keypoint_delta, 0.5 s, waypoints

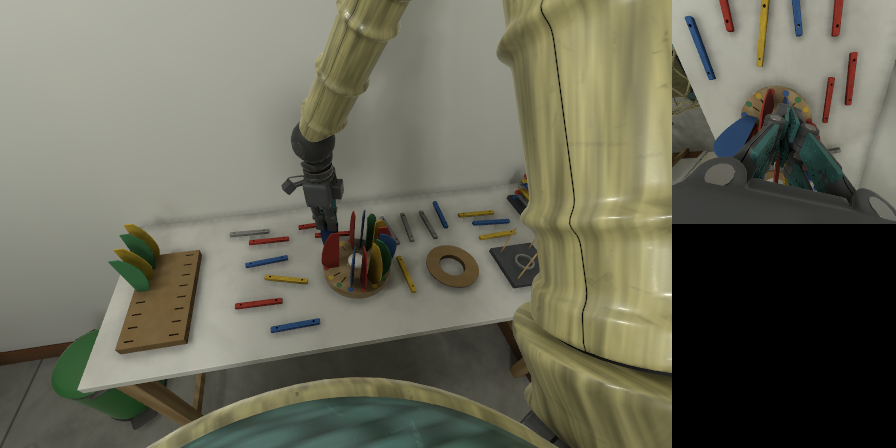R -23 554 528, 9 100 -2, 22 0 98, 2. Base. Camera 728, 0 73 69, 100 0 0

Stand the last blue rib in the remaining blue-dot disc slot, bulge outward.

R501509500500500504498500496
